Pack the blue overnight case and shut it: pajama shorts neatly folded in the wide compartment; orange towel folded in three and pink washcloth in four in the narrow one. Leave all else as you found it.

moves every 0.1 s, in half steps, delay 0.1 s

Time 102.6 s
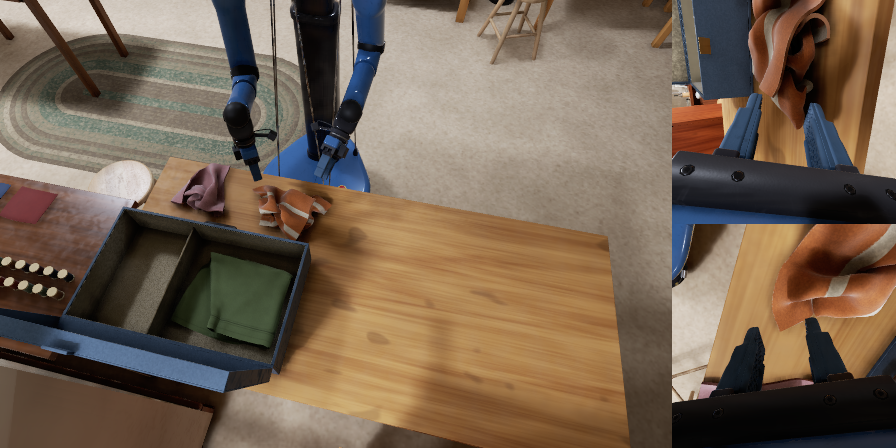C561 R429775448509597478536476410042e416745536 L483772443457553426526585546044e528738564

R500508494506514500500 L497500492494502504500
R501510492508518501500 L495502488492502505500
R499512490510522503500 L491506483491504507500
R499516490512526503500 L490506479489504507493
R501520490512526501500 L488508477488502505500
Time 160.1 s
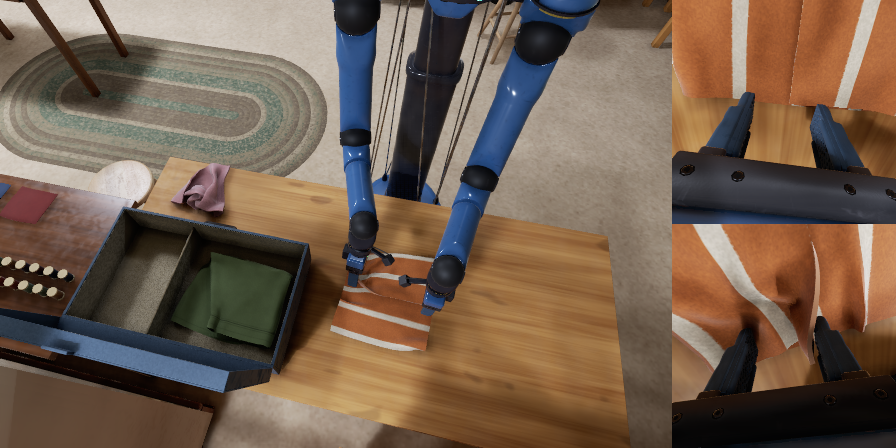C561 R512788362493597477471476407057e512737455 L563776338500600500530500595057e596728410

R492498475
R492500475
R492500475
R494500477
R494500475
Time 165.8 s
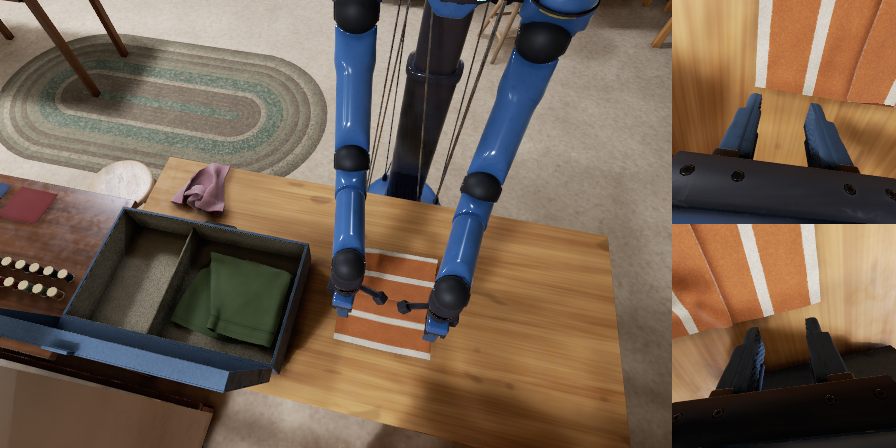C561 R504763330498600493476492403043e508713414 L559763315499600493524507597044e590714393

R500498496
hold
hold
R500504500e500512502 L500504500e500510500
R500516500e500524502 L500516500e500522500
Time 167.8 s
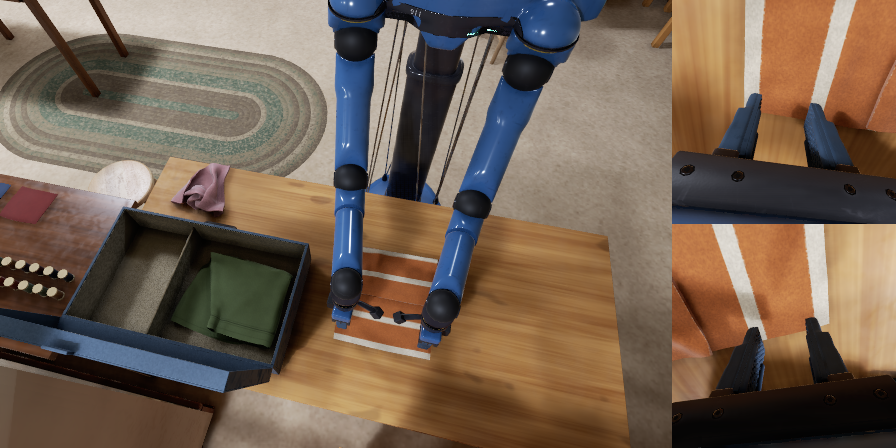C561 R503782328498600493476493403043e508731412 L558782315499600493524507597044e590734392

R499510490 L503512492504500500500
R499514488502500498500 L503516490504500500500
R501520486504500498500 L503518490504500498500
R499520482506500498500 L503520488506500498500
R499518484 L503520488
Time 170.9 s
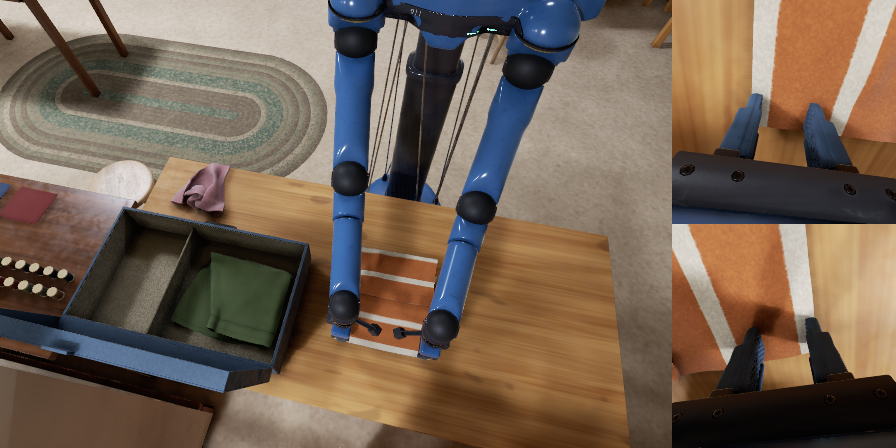C561 R503792322500600499477499403043e507714399 L560792310500600500524500597042e588724384

R502508504 L502508504500500500506
R502508506500500500490 L502508506502500500504
R501508508500500500490 L503508508502500498504
R501508508500500500490 L503510508500500498504
R501510508 L501508508500500500504
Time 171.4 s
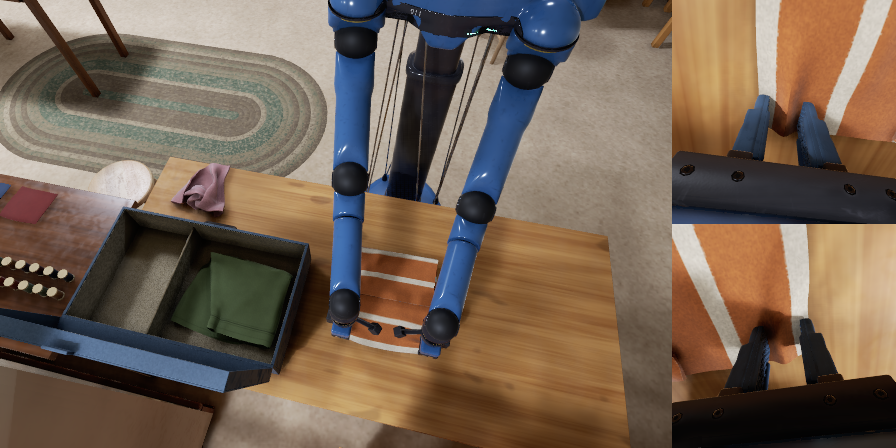C561 R503792323500600499477499403027e507716401 L560792311500600500524500597026e589726385

R501510508502500500492 L501508508502500500504
R503510510 L503510508502500500504
R503510508500500500494 L503510508502500500504
R503510510 L503508510502500498504
R501510510502500498494 L503508510502500498490
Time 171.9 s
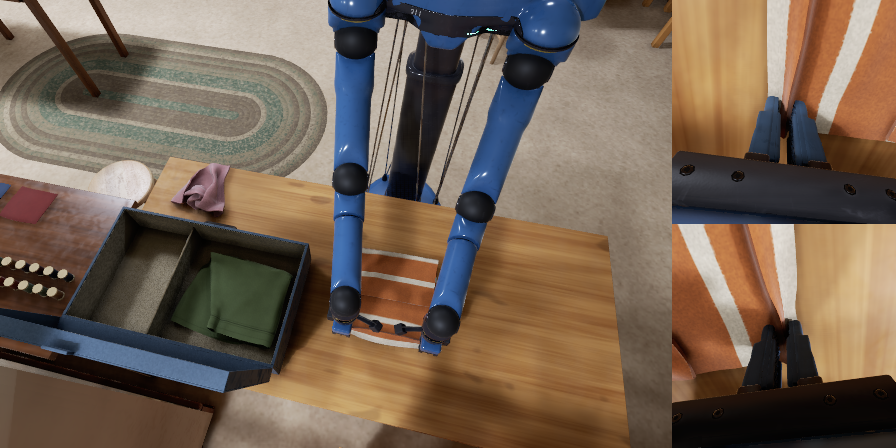C561 R504792324500600499477499403012e507720403 L560792313499600499524501597013e590728387

R501510510502500498494 L503508510502500500494
R501510508
L502510504
L502508504
R502508504502500500490 L502508504502500498490
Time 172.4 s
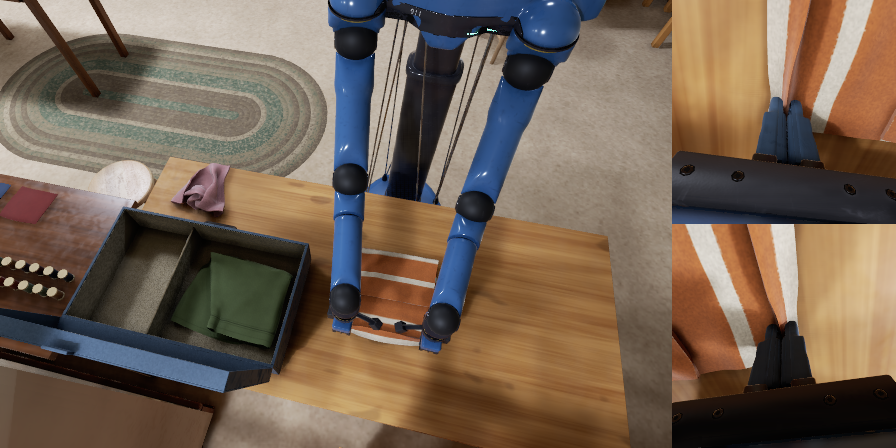C561 R504792326500600499477499403005e507723405 L560792314499600500523501597006e590730388

hold
R500510504
hold
hold
hold
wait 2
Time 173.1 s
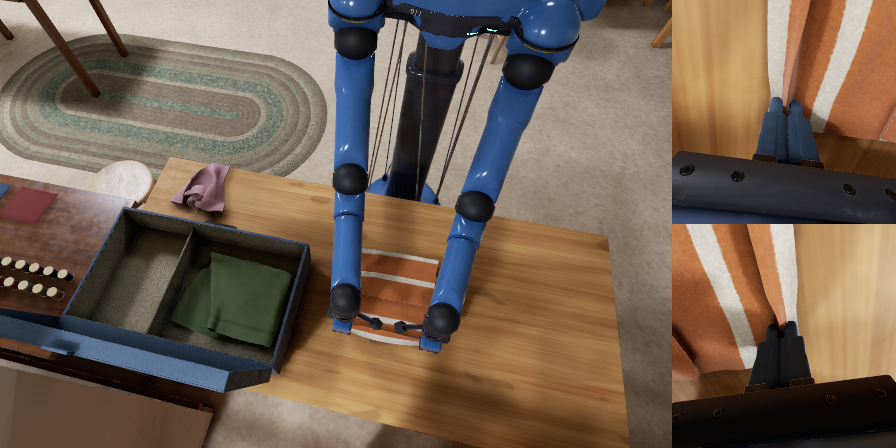C561 R504792326500600499477499403004e507723405 L560792314500600500523500597005e590730388

hold
R502500504 L502500504498500500500
R502490506498498502500 L502490506
R501478508496498502500 L501478508496500502500
R503468512494500502500 L503466510492498501500
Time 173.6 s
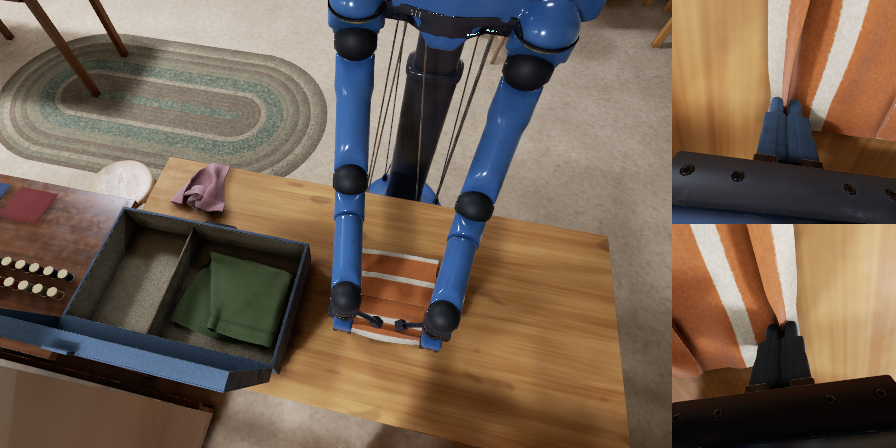C561 R504790326500600498478498403004e508725407 L561790315500600499523502597005e590731390

R505462514492500503500 L505462516490498501500
R505462518492498503500 L505462518490498501500
R504464520488498503500 L504466520488498503500
R504470522484498505500 L504470522484500505500
R506474529482500505500 L506474529482500505500
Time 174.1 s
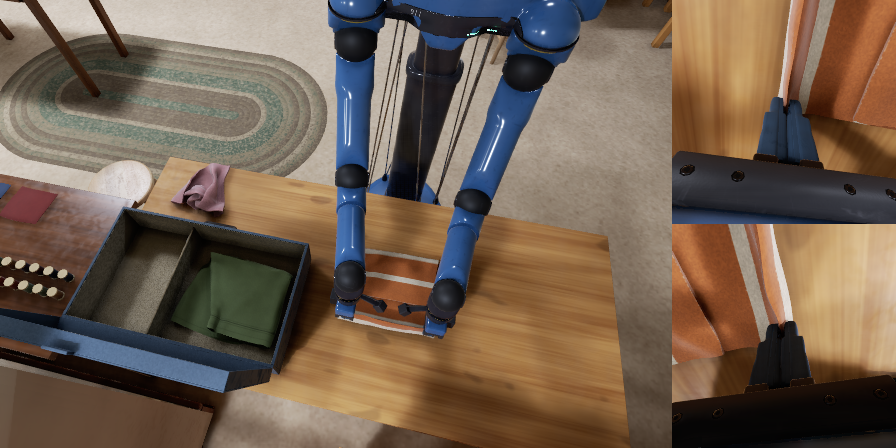C561 R505780331497599488479488403004e509734415 L562780319497599488522513597005e593739398

R507474533482500505500 L507474533480500504500
R507476537480500504500 L507478537480500504500
R507482537478500504500 L507482537480500504500
R509490537480500504500 L509490537480500504500
R509496539481500507500 L509496539480500504500
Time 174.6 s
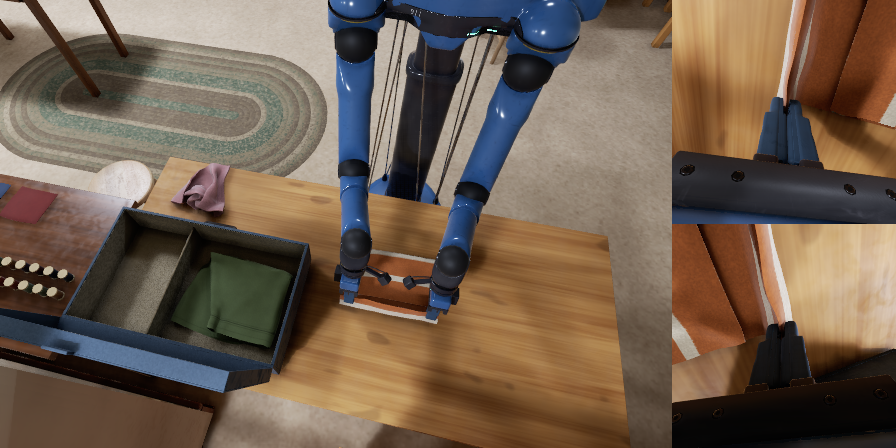C561 R507774340494595469480469407004e510747431 L563774329493595469521532592005e597749412

R507500539479500506500 L509500539480500504500
R509502541480500504500 L509502541480500504500
R509502541482500505500 L509502541482500505500
R507504541482500505500 L509504541482500505500
R509506539480500504500 L507506539480500504500
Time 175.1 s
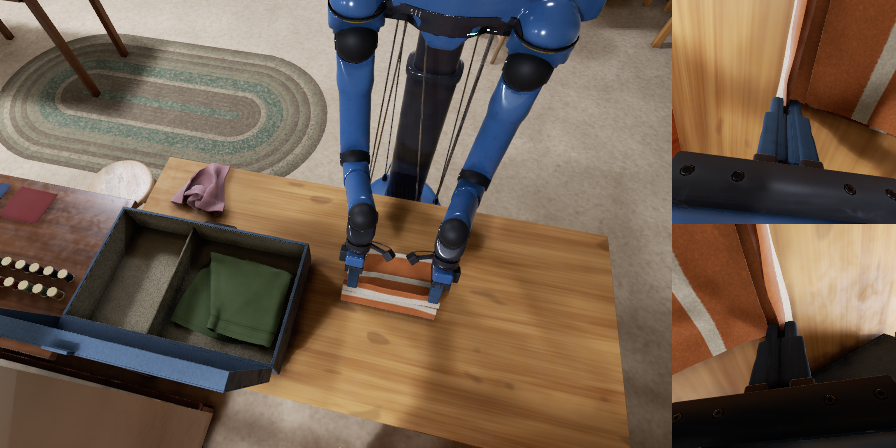C561 R509774351489588453482452414004e512755450 L566774340489587452519549585005e604757430

R509508537480500504500 L507508537480500504500
R507512537482500505500 L509512537482500505500
R507518537482500505500 L509518537482500505500
R507520537482500505500 L507522535482500505500
R507522535482500503500 L507522535482500505500
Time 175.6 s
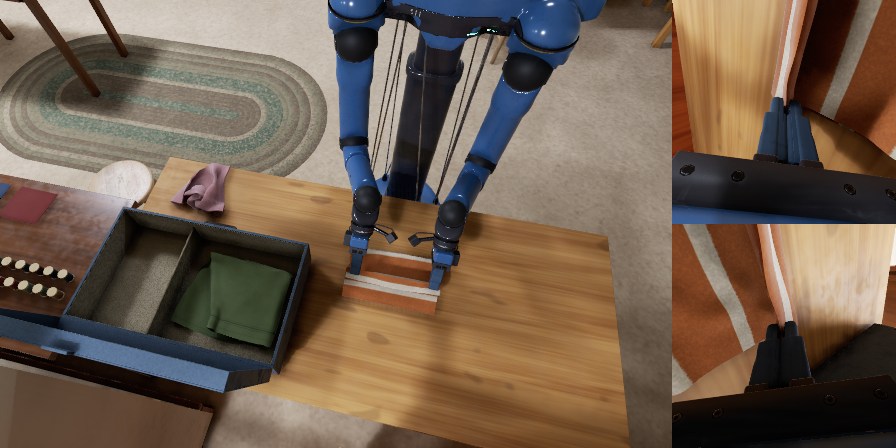C561 R511778362486578438484437424004e511760470 L568778350486577438517564575005e614760449

R507522535484500503500 L507522535484500505500
R507522535486500505500 L507522535486500503500
R506522529488500503500 L506522529488500503500
R506520525488500501500 L504522524488500503500
R505518518490500501500 L505518518490500501500
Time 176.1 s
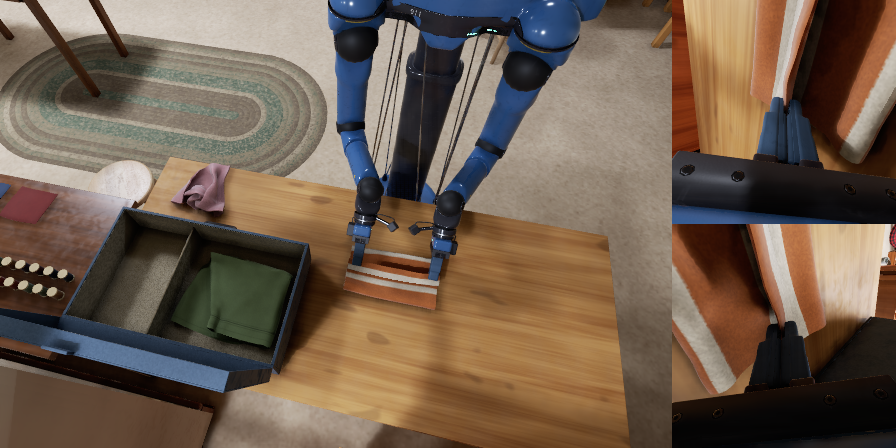C561 R513784371484568429485427433004e509760488 L570784359484568428515574566005e624759464

R503512514494500502500 L503512514494500502500
R501506508496500502500
R500502502 L500502502
hold
hold
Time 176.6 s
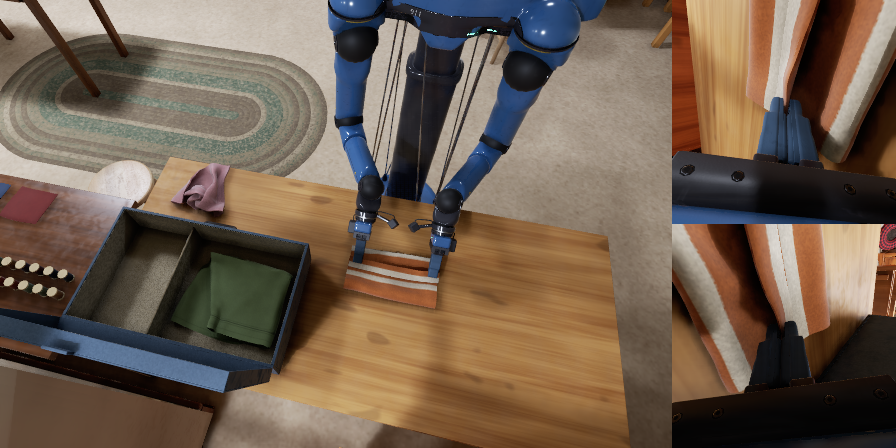C561 R514786373484565426486424437004e507759494 L570786362484565426514576563005e628758468

R498494494500500500510 L500494494498500500510
R497488490500500500525 L499490490498500500525
R495484486 L497484486
R497482486498500500536 L497480486500500500536
R499482490500500500500 L497480490
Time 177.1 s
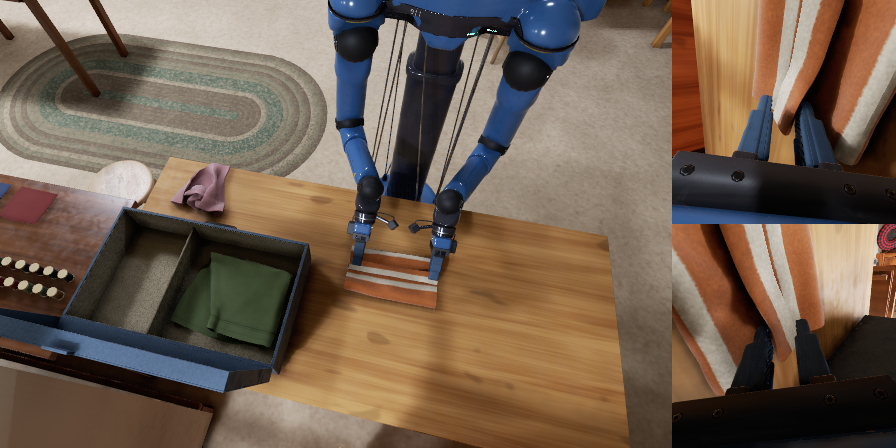C561 R513784371484565426486424437032e508759492 L570784359484564425514577563033e626758467

R500484496504500500500 L498484496502502500500
R502486506508500499500 L502488506506502498500
R503490518510500497500 L505490518510500497500
R506494529512500497500 L506492529512500497500
R509496535512500497500 L507496535514500497500
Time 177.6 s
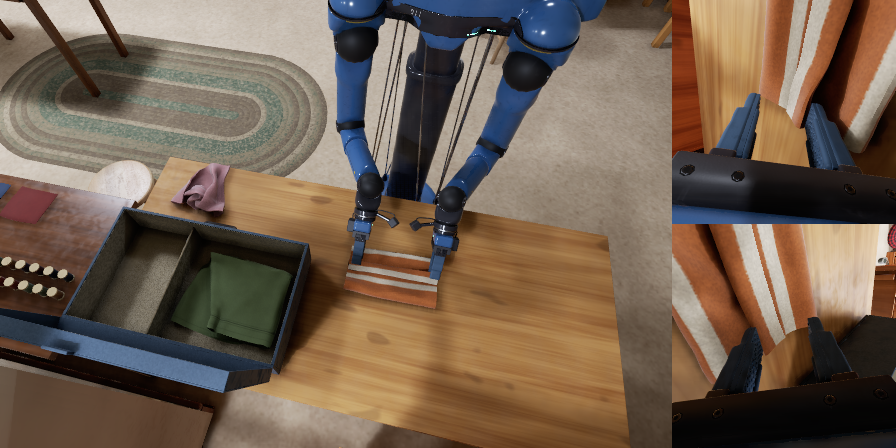C561 R513780372485570430485428432047e509759490 L570780361484569429515573567047e625758465

R509494537512500497500 L509496537514500497500
R507494537514502497500 L509494537512500497500
R507492535514500497500 L507494535512500497500
R508490531514500497500 L507492533514500497500
R506490529514500497500 L506488529516500495500
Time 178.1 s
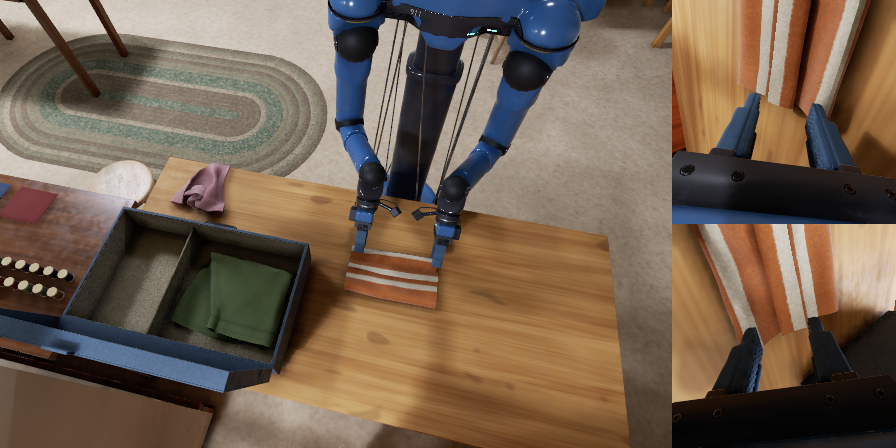C561 R515778382486578439483438424047e508759492 L572779371486577438517563575047e627758467

R506486525516500495500 L506486525516500495500
R506482523516500495500 L504482522516500495500
R504480520516500497500 L504480520516500495500
R505480518514500497500 L505480518514498497500
R505480514512500497500 L505482516512498497500
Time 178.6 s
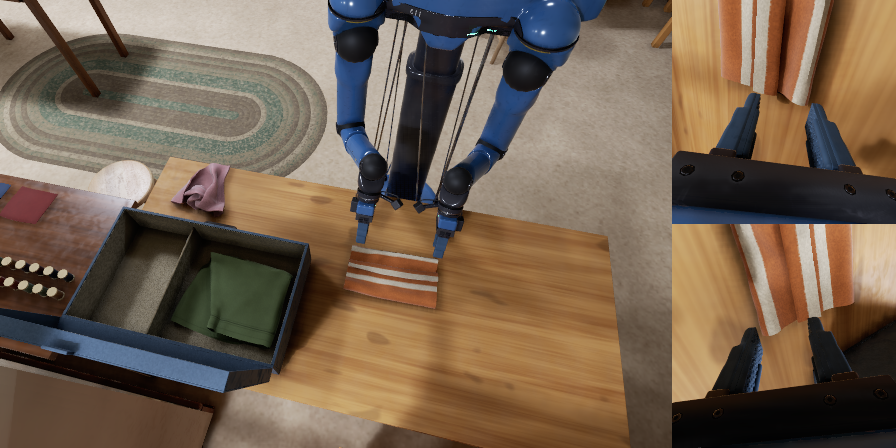C561 R517774389489587451482450415047e509760488 L574774377489586451519551584047e624759464

R503484512510500497500 L503484512510500497500
R501488508508500499500 L501488508508500499500
R500494504 L500494504
R500498502
hold
